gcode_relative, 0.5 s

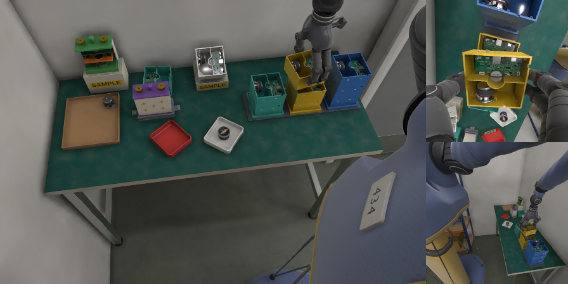R 218 -678 199, 1 0 -100, -55 84 -1, 95, tips 0 -61 177, 15 56 178, -15 56 178. Base. Camera 286 126 980, 15 -50 -85, -96 -27 -1

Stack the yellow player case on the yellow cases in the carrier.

G91 G1 X-1.8 Y-11.1 Z-22.4 A0.2 B-0.1 C-7.7 S79.8
